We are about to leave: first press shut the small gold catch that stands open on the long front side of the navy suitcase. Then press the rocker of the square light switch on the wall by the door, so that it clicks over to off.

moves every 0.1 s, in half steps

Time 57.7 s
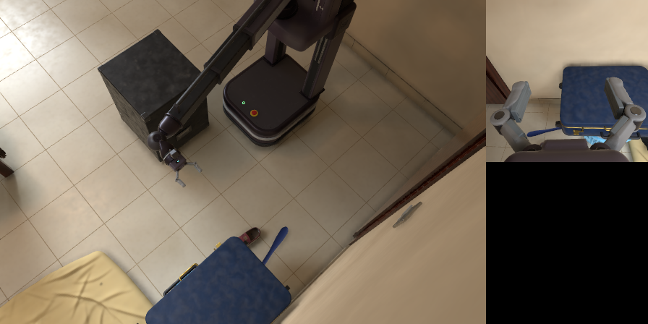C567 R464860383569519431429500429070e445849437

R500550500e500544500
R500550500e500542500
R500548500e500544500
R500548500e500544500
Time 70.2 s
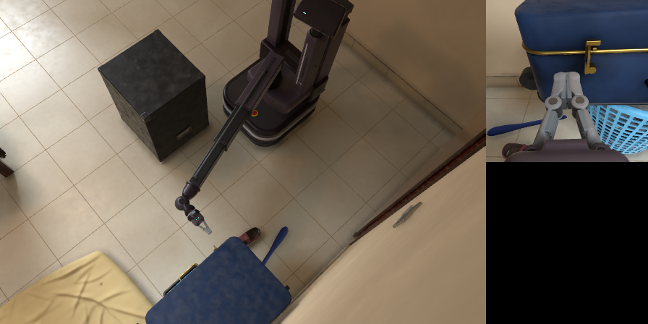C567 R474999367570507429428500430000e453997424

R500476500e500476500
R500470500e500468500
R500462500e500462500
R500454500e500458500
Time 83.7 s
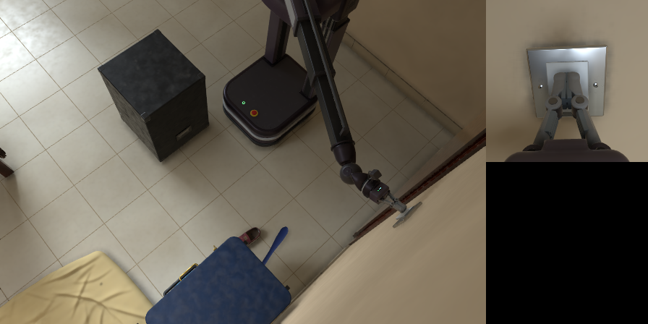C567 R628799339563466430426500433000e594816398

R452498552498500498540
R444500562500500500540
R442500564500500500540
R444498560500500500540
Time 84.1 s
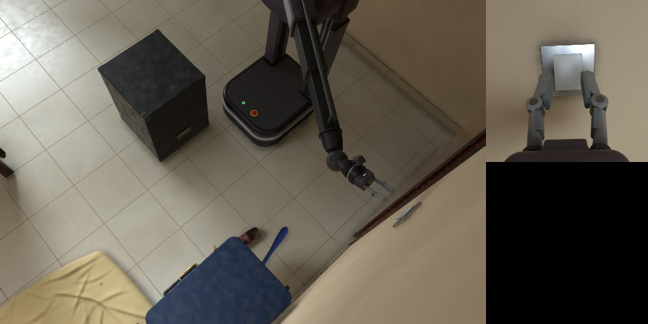C567 R616799352563465430426500433034e583816411

R456498548500500500536
R472500530
hold
hold
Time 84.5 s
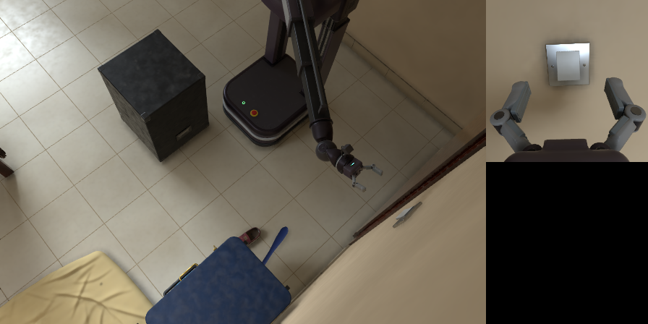C567 R610799359563465430426500433070e577816418

hold
hold
hold
hold
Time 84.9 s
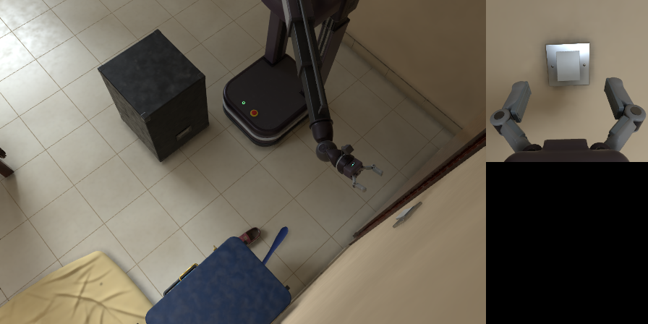C567 R610799359563465430426500433070e578816418

hold
hold
hold
hold
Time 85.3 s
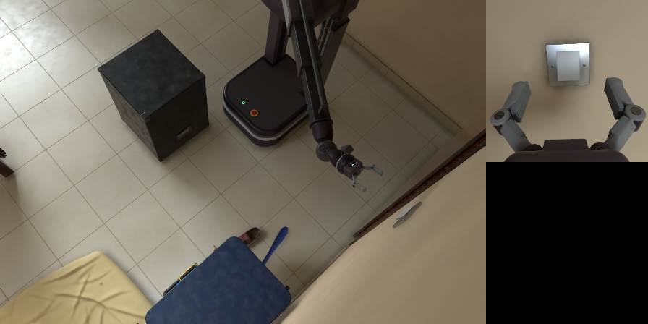C567 R610799359563465430426500433070e578816418

done
